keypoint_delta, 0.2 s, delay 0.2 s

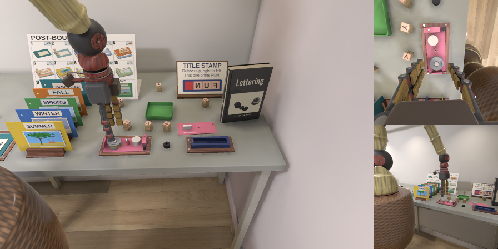R -218 486 532, 1 100 1, 5 1 -100, 60. Base. Camera 567, 1 66 75, 100 -2 0

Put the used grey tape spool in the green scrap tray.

R495509499499500499498499499 B500500500
